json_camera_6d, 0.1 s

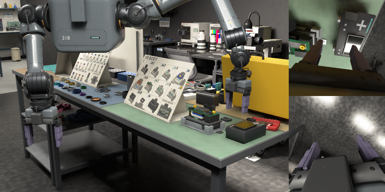R -344 159 1131, 2 97 25, -99 -2 15, 94. L 380 50 1351, 1 97 26, 61 20 -77, 68. Base. Camera 1393, -2 -97 -26
{"right": {"position": [-0.344, 0.159, 1.131], "rotation": [-0.147, 0.254, -0.956, -0.989, -0.022, 0.146], "gripper": 0.094}, "left": {"position": [0.380, 0.050, 1.351], "rotation": [0.795, -0.166, 0.584, 0.607, 0.196, -0.770], "gripper": 0.068}, "base": [0.000, 0.000, 0.000]}

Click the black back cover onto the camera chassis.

{"right": {"position": [-0.344, 0.159, 1.131], "rotation": [-0.147, 0.255, -0.956, -0.989, -0.022, 0.147], "gripper": 0.094}, "left": {"position": [0.409, 0.069, 1.325], "rotation": [0.795, -0.168, 0.583, 0.607, 0.192, -0.771], "gripper": 0.068}, "base": [0.000, 0.000, 0.000]}
